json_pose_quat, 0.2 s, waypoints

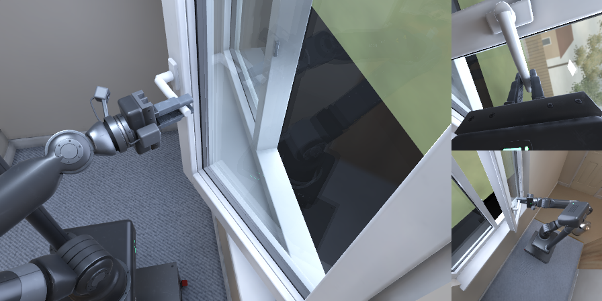R 360 110 1418, 92 39 0, 0 -1 100, 17. Camera 337 -356 1841, 14 62 -77, 98 -19 3
{"arm": {"position": [0.360, 0.110, 1.418], "rotation": [0.389, 0.392, 0.586, 0.593], "gripper": 0.017}}

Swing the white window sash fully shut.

{"arm": {"position": [0.403, 0.128, 1.418], "rotation": [0.416, 0.425, 0.564, 0.573], "gripper": 0.000}}
